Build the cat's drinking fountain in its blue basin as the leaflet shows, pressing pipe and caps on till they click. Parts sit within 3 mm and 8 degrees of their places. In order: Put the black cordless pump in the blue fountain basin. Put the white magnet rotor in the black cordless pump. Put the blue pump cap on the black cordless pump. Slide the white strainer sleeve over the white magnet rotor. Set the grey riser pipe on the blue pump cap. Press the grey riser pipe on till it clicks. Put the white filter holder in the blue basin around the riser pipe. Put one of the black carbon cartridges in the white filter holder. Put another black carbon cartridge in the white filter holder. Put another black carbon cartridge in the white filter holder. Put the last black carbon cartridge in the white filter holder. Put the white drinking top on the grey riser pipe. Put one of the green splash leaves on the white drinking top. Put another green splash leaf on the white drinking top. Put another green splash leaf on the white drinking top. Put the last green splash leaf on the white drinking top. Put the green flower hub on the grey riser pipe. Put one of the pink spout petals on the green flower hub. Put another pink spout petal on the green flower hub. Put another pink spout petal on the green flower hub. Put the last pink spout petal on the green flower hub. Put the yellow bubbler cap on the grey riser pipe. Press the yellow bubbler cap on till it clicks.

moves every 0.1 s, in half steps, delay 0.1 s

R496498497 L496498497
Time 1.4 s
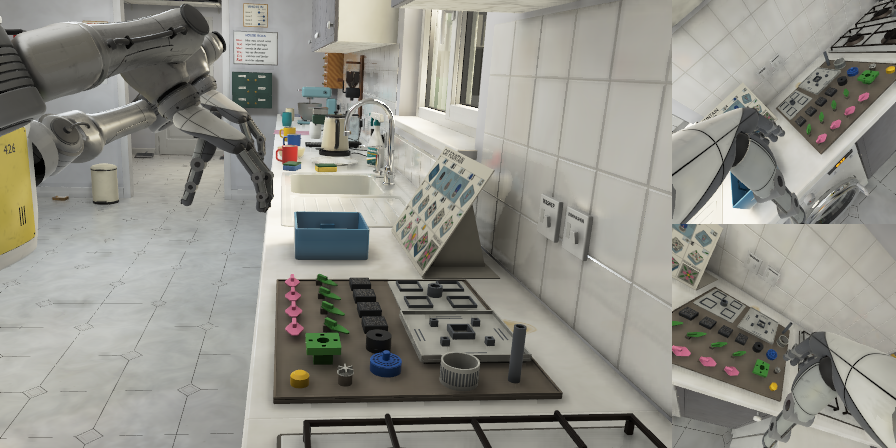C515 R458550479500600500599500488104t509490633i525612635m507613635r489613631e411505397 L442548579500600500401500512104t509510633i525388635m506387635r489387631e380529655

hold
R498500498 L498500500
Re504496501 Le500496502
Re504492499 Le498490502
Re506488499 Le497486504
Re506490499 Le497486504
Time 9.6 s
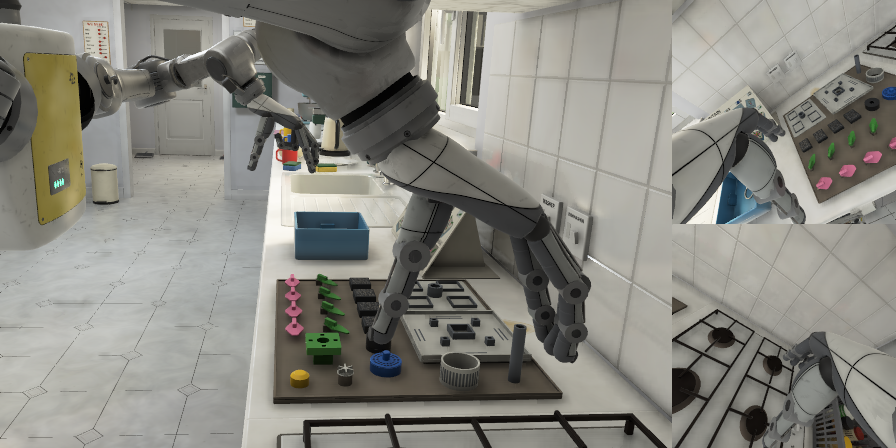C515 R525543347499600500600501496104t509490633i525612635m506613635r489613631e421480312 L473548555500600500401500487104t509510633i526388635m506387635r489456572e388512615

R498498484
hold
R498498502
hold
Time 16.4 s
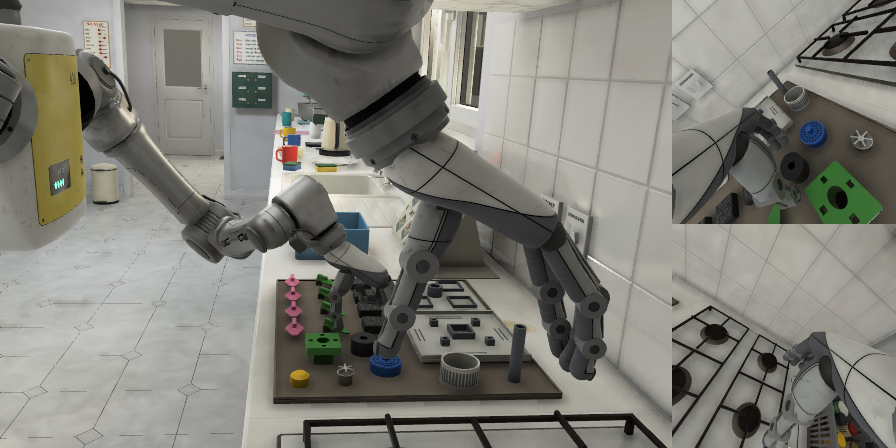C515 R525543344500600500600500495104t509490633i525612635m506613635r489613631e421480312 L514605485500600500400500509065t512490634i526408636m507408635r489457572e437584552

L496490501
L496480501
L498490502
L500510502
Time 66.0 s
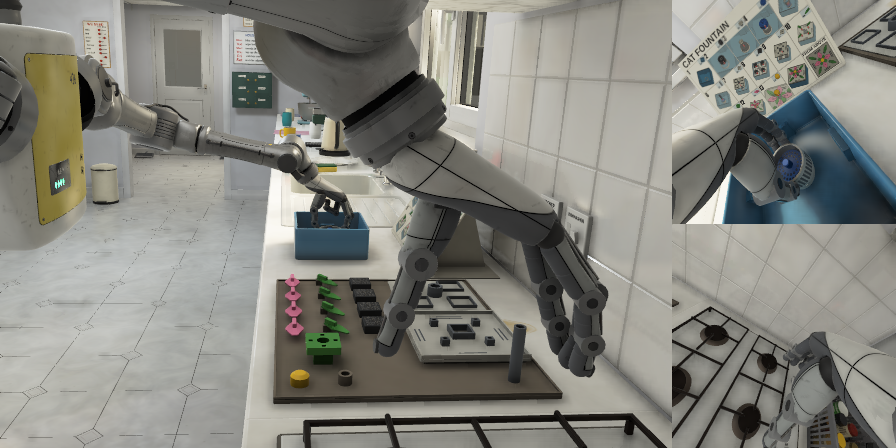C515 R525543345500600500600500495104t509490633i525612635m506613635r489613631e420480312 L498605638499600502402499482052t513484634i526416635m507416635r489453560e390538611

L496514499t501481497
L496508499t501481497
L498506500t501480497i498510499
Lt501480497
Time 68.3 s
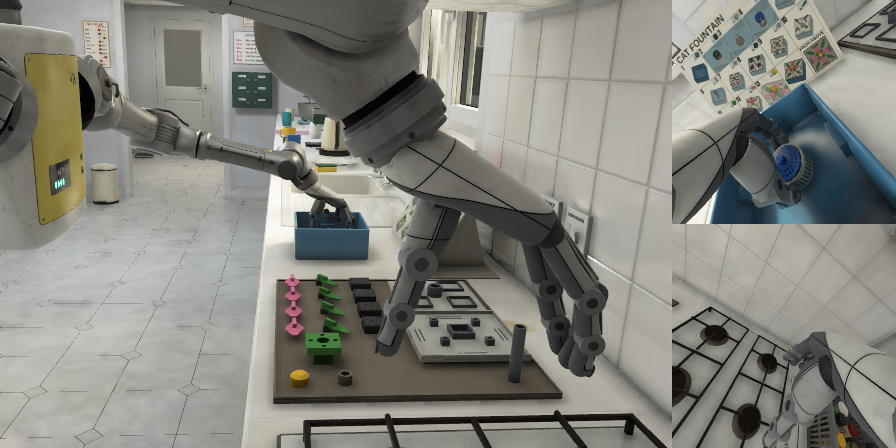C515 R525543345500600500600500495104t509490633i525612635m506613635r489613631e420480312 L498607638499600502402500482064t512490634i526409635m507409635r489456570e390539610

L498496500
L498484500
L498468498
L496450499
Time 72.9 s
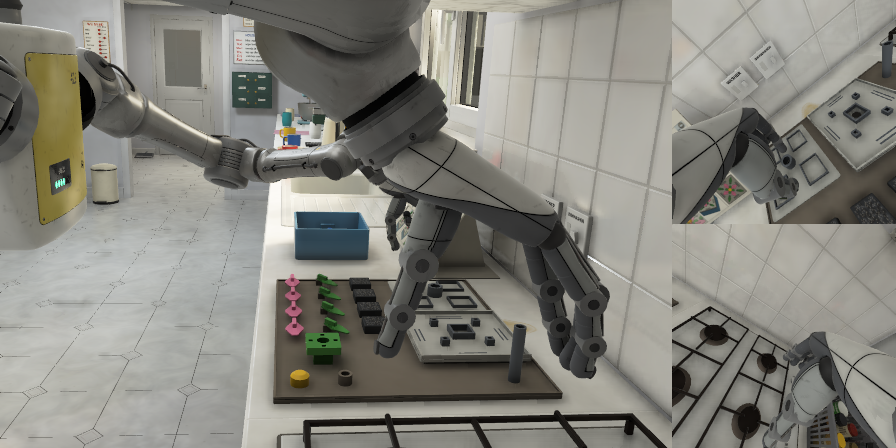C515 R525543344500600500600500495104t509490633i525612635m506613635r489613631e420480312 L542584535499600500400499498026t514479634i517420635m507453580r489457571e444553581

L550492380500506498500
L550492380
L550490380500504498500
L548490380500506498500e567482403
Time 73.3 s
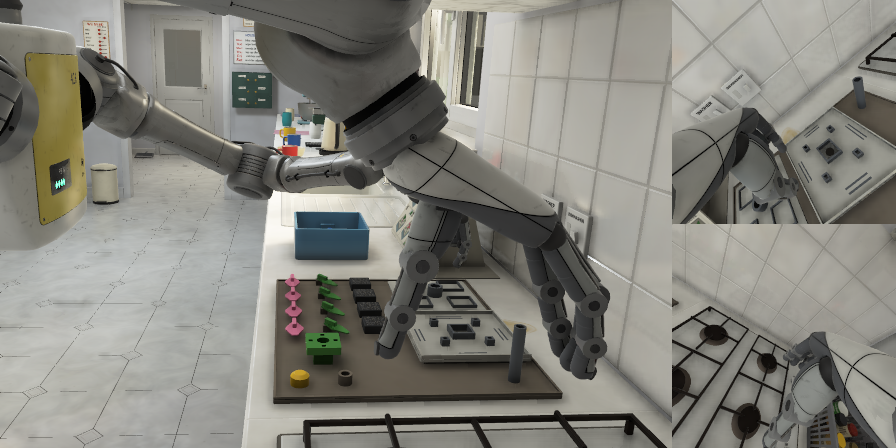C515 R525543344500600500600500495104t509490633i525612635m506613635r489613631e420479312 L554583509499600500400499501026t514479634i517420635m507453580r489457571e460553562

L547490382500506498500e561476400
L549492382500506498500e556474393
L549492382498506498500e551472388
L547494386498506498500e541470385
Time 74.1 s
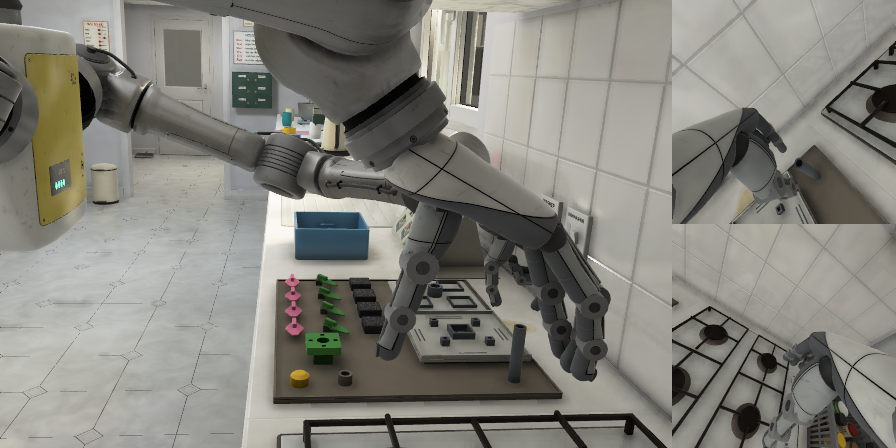C515 R525543344500600500600500495104t509490633i525612635m506613635r489613631e420480312 L573585464499600500400499508027t514479634i517420635m507453580r489457571e477543520

L500514502
L497504506
L497500504500500500500
hold
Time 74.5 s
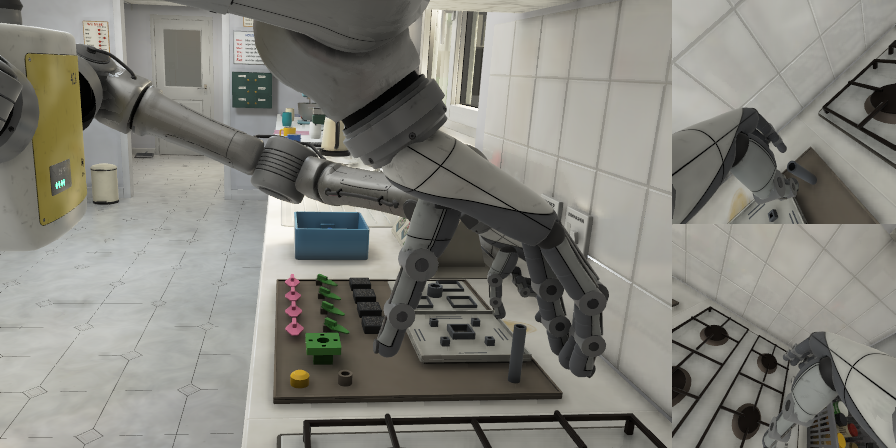C515 R525543345500600500600500495104t509490633i525612635m506613635r489613631e420479312 L573588464500600500400500508027t514479634i517420635m507453580r489457571e476544519

hold
L498510502t501497501i500503500
L497522504t501494501i500507500
L495528503t502491500i500510500
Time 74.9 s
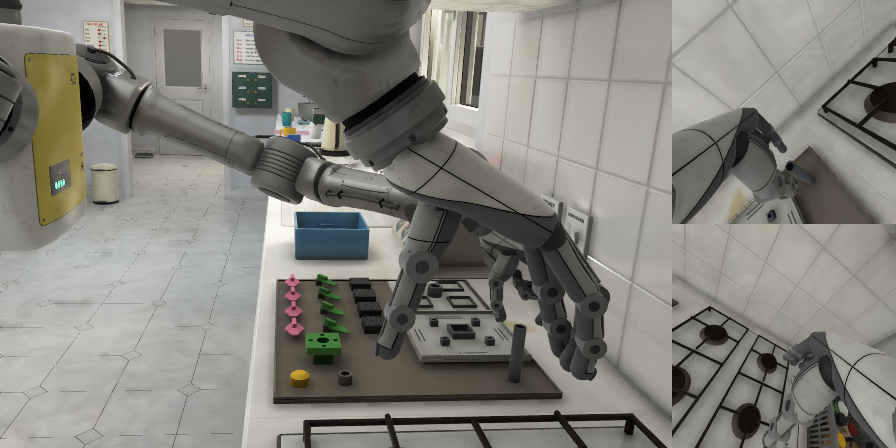C515 R525543344500600500600500495104t509490633i525612635m506613635r489613631e420480312 L574590464500600500400500508022t514477634i517423636m507453580r489457571e476545518

L495524503t502490500i500511500
L495518503t502489500i500511500
L498510502t501491500i500505500
Lt500497500i500504500
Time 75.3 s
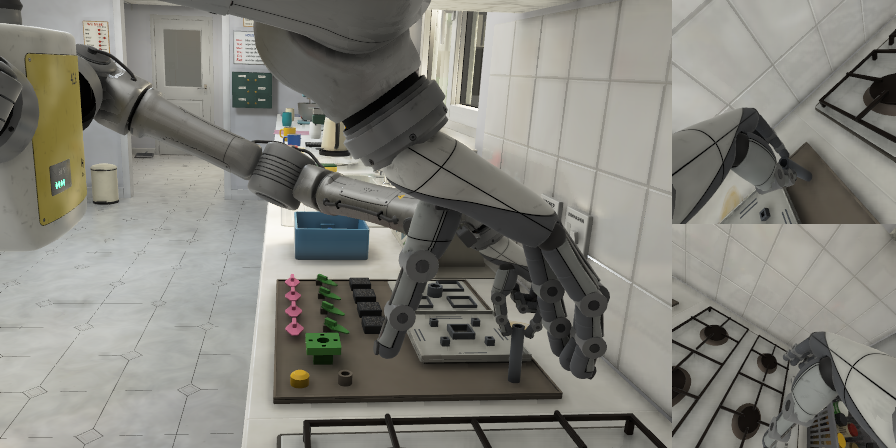C515 R525543344500600500600500495104t509490633i525612635m506613635r489613631e420479312 L573595464500600500400500508005t516465635i517434636m507453580r489457571e475547518

Lt501489496i503515495m500500498r500500499
Lt502476490i505529488m500500496r500500497
Lt503471487i506531485
Lt503472488i504528486m500500497r500500497
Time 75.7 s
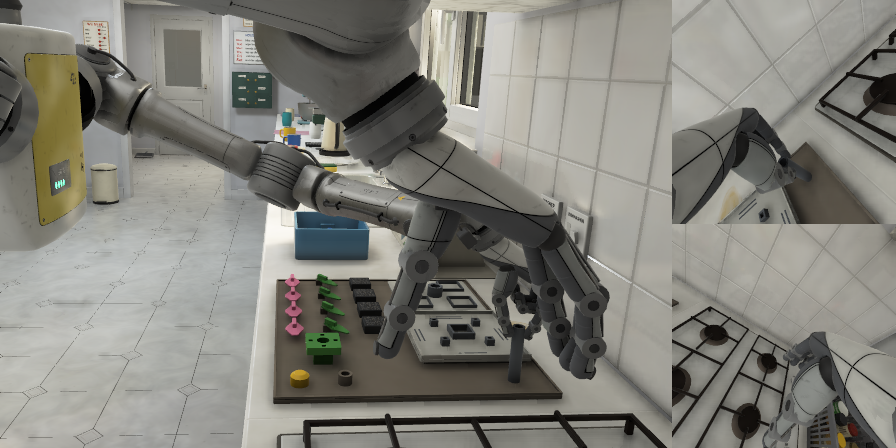C515 R525543344500600500600500495104t509490633i525612635m506613635r489613631e420480312 L574595464500600500400500508003t516464634i518437636m507453577r489457569e475547518

L496498501t503471488i504529486m500500497r500500497
Lt502478492i503522491m500500497r500500497
Lt501488497i501512496m500500497r500500497
L495498503t501488496m500500497r500499497
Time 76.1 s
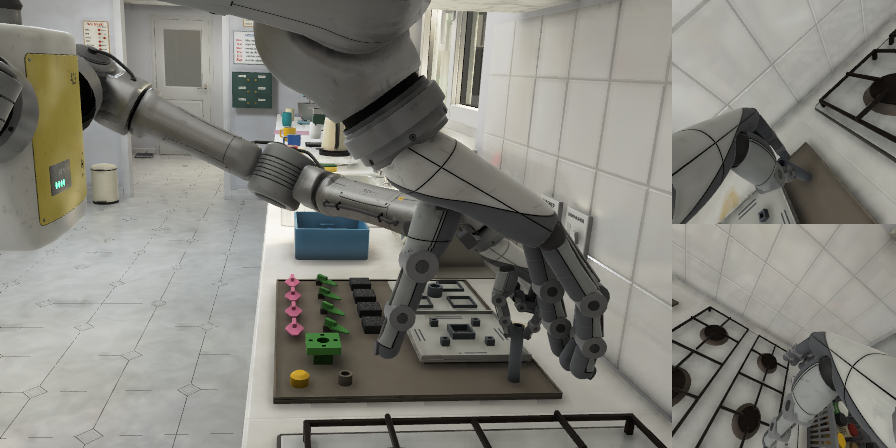C515 R525543344500600500600500495104t509490633i525612635m506613635r489613631e420479312 L573595464500600500400500508002t516464634i517438635m507453573r489457565e475547518

L495498505t501488496i502511496m500500497r500499497
Lt501489497m500500497r500499497
Lt501489497m500500497r500499498
Lt501488496i502512496m500499497
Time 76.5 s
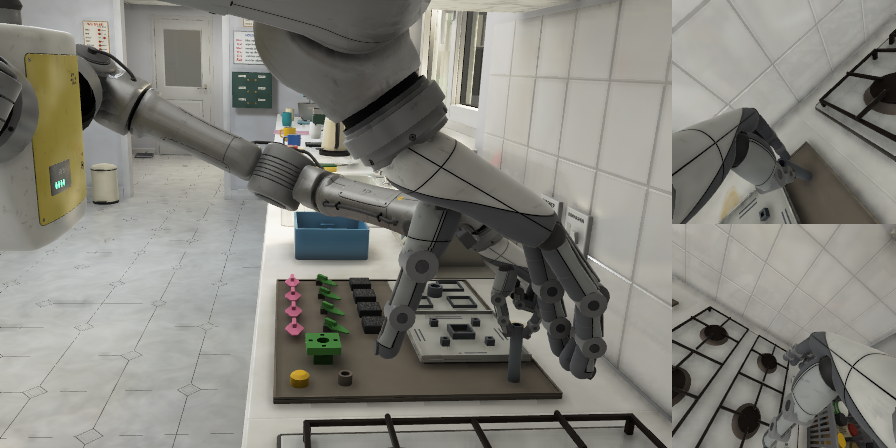C515 R525543344500600500600500495104t509490633i525612635m506613635r489613631e420480312 L573595465500600500400500508003t516465634i517438635m507453570r489455561e475547518

Lt501487496r500498499
L495486503t501486496m500499499
L493462507t501487496i502513496
L486442528t501487496
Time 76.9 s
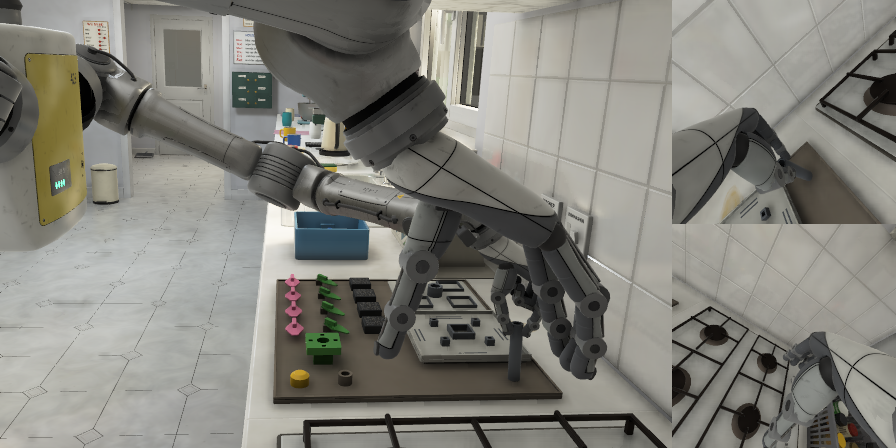C515 R525543344500600500600500495104t509490633i525612635m506613635r489613631e420480312 L573591465500600500400500508003t516464634i518438635m507451568r489453560e475546520

L471436560500498500500t501487496
L459444591500496500500t501487496i502513495e488500593
L452458610500494502500t501485495i502515494e477506606
L448472620500494502500t501484495i502516494e468512607
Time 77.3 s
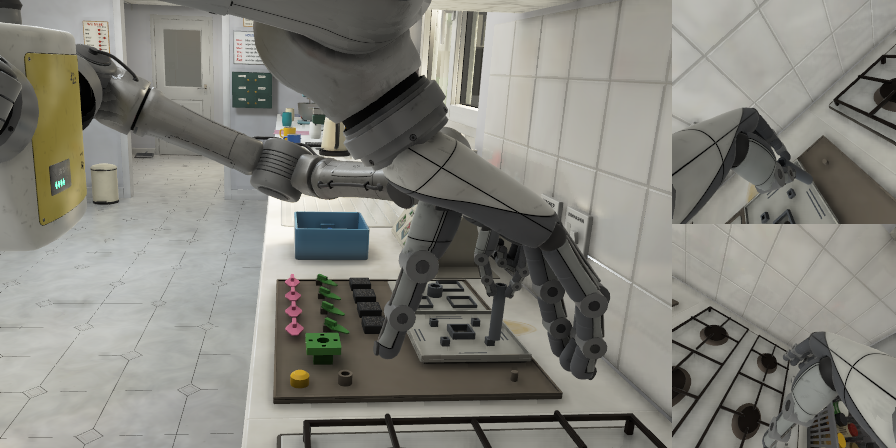C515 R525543344500600500600500495104t509490633i525612635m506613635r489613631e420479312 L566580482501600500400501505003t516464634i518438635m507451568r489453560e472547539

L446484620500496502500t502481494i503518493e461516601
L446490620500496502500t502479493i503520492e454514596
L446492622499494504500t503477491i504522490e448508594
L446492623t502479492i504521491e446502591
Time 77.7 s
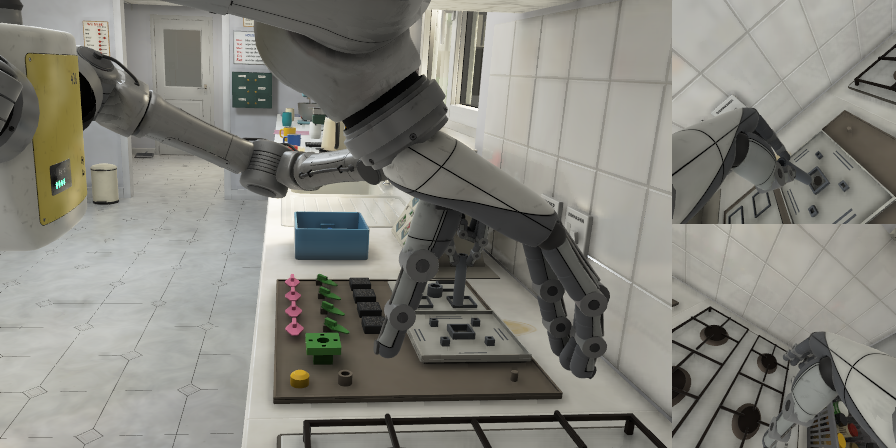C515 R525543344500600500600500495104t509490633i525612635m506613635r489613631e420479312 L555577506501600500400501502002t516463634i517438635m507451568r489453560e462551561

L446492623502496502500t502480493i504520492e441500588
L446494623502494502500t502481493e437498584
L446492622500494502500t502481493i503519492e434492579
L446492622500494502500t502483494i501518493
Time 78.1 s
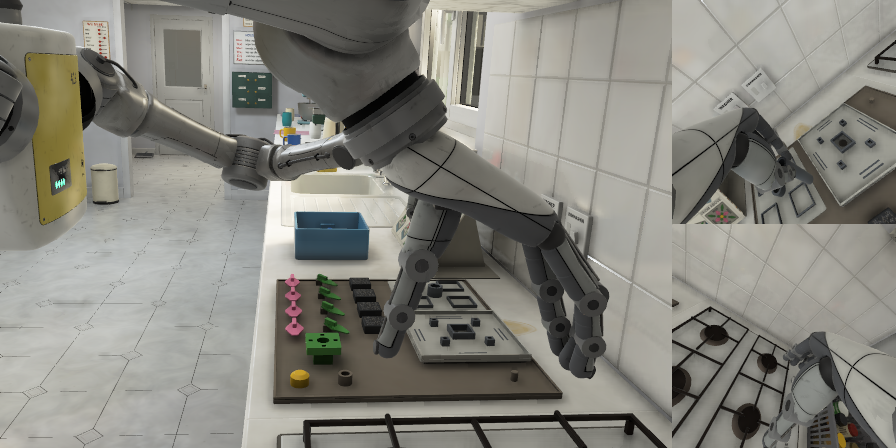C515 R525543344500600500600500495104t509490633i525612635m506613635r489613631e420479312 L544576532501600500400501498002t516463634i520438635m507451568r489453560e448551580

L446492622500494502500t502483494i501517493
L446494623500494502500t502483494i501517493
L446492623t502484495i501516493
L446492622500496502500t502486496i500514495
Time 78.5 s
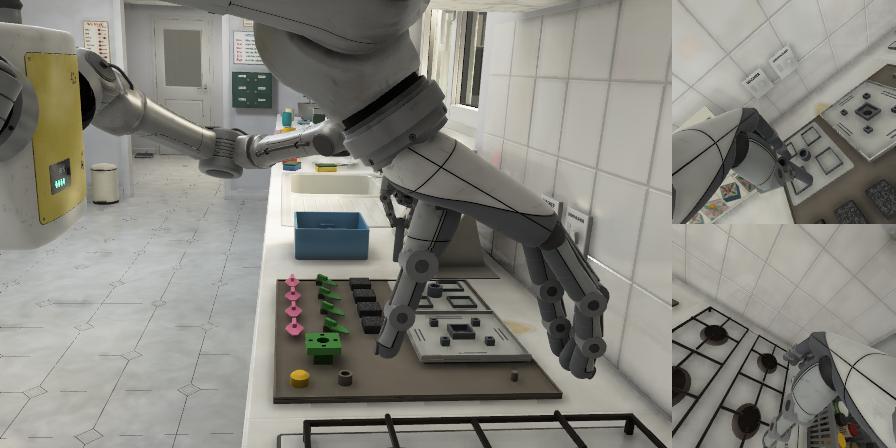C515 R525543344500600500600500495104t509490633i525612635m506613635r489613631e420479312 L532574557500600500400500494002t516463634i518438635m507451568r489453560e430547595

L446492620500494500500t502488496i501512495
L448492620500494500500t503485495i502515494
L446492620500494500500t503484495i503516494
L446492620500494502500t503480493i503519492
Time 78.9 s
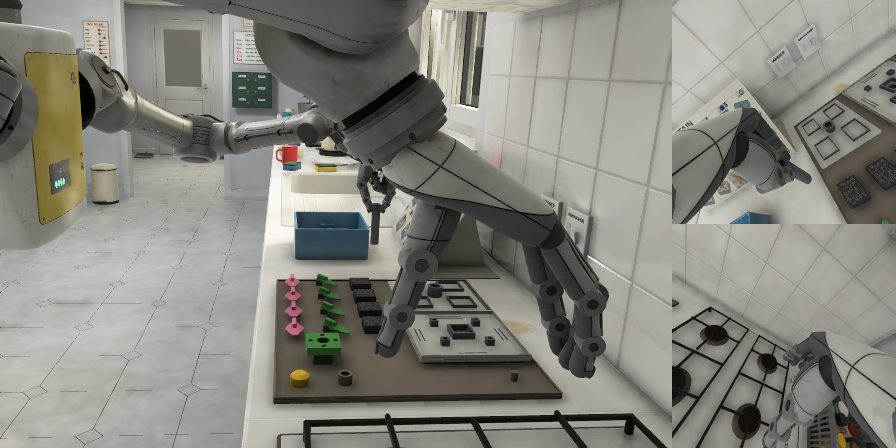C515 R525543345500600500600500495104t509490633i525612635m506613635r489613631e420479312 L521573583501600500400501490002t516464634i518438635m507451568r489453560e413540606

L446492620502494502500t503478492i503521491e431454532
L448490620502494500500t503478492
L447492618500494500500t503478492
L446494620500494500500t503479492
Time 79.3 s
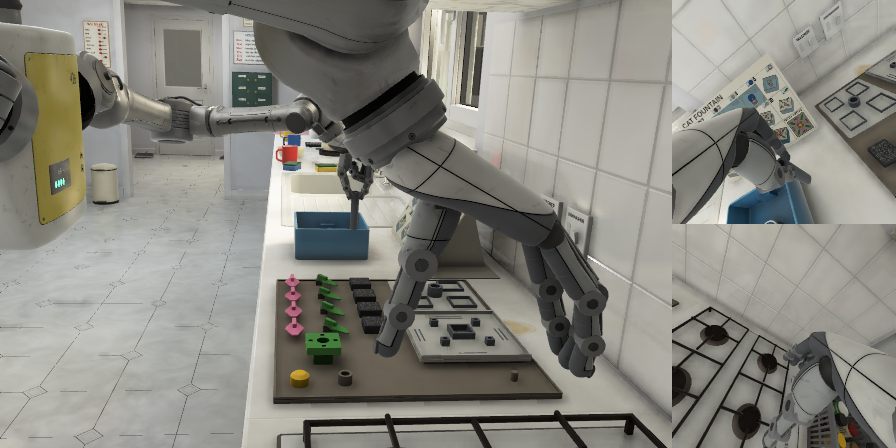C515 R525543345500600500600500495104t509490633i525612635m506613635r489613631e420480312 L510571608500600500401500486002t516463634i517438635m507451568r489453560e397531612

L446498620500494500500
L449508614502494500500
L453520604t503480493i504520492
L462530579502496500500
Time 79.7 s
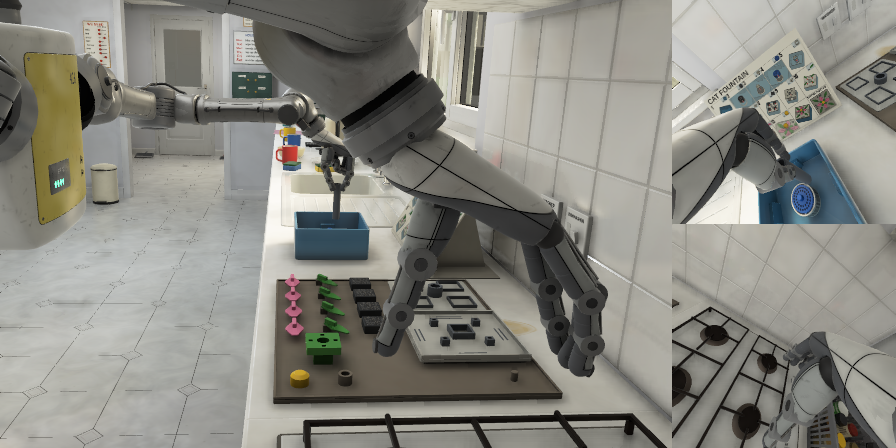C515 R525543345500600500600500495104t509490633i525612635m506613635r489613631e420480312 L500573632500600500401500483002t516463634i518438635m507451568r489453560e388525614

L478538543
L491532517t503481493
L495516503t503482494i500519492
Lt503488496i499513495
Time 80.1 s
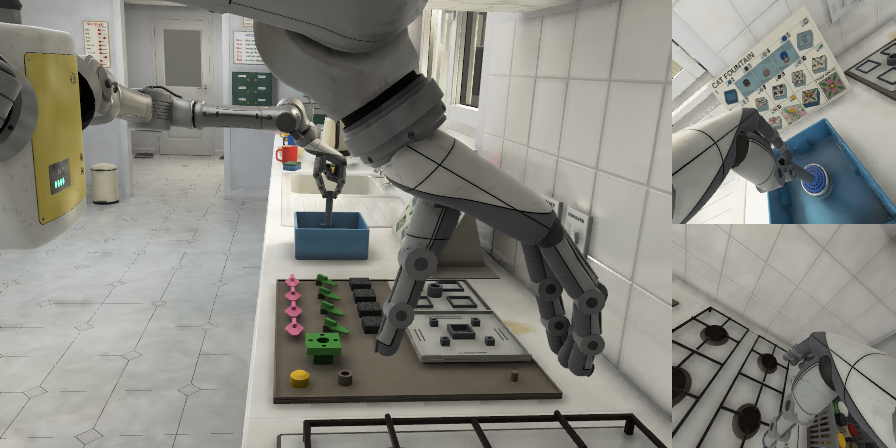C515 R525543345500600500600500495104t509490633i525612635m506613635r489613631e420480312 L497579639500600500402500482001t516463634i520438635m507451568r489453560e387527613

Lt502493498i498508497
Lt503493498
Lt503492498i500508498
Lt503491498
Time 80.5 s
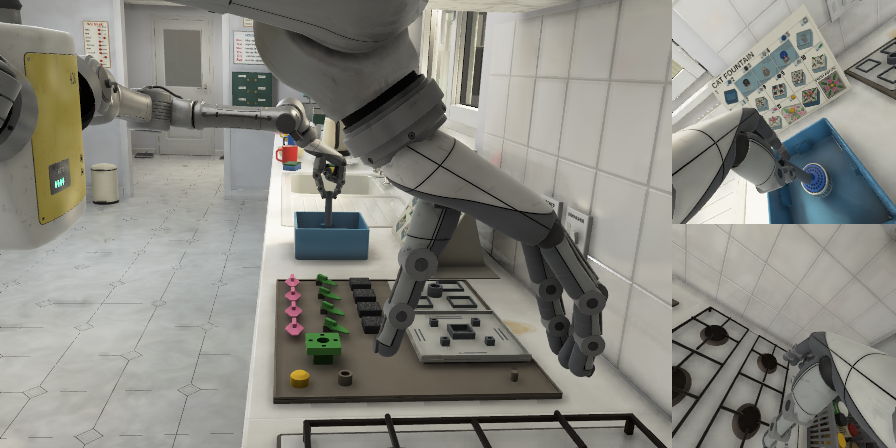C515 R525543345500600500600500495104t509490633i525612635m506613635r489613631e420480312 L497579638500600501402500482003t516464634i517437635m507451568r489453560e387527613

L501498496t503491498i501509497
Lt503492498
Lt503493498i501508497
L498498500t503493498i501507498m500500501
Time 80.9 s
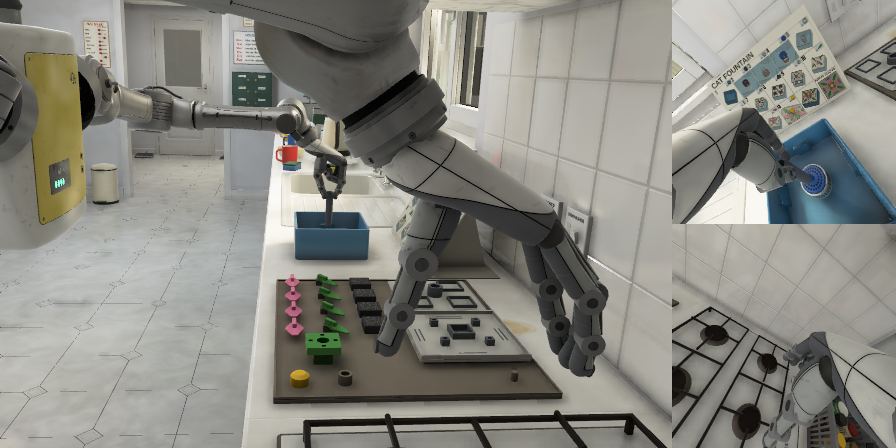C515 R525543345500600500600500495104t509490633i525612635m506613635r489613631e420480312 L498579638500600501402500482003t516464634i517437635m507451568r489453560e387527613

L498498500498500500500t503493498r500501501
L498500500t503493498
L500504500501500496500t503493498
L502508500t503493498
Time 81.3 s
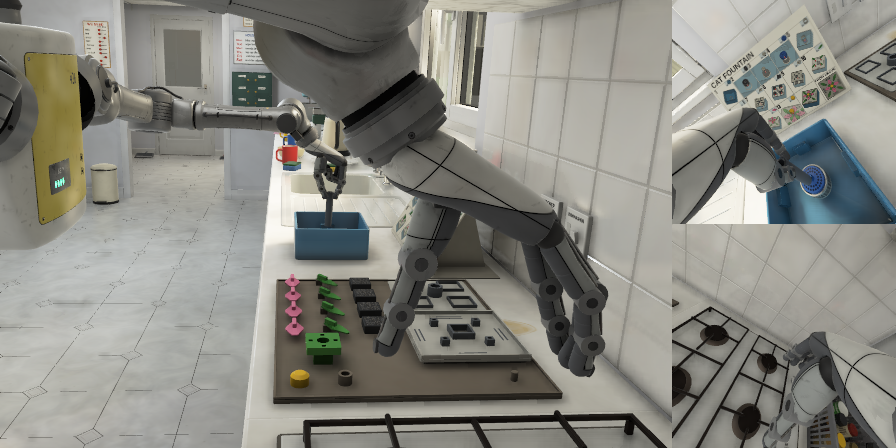C515 R525543345500600500600500495104t509490633i525612635m506613635r489613631e420480312 L498580638501600500402501482003t516463634i517437636m507452568r489454561e387528613

L500510498t503494498
L498510498500500498500t503494498i501508497
L496516499t502493498i501509497
L498524500t503489497i502511496
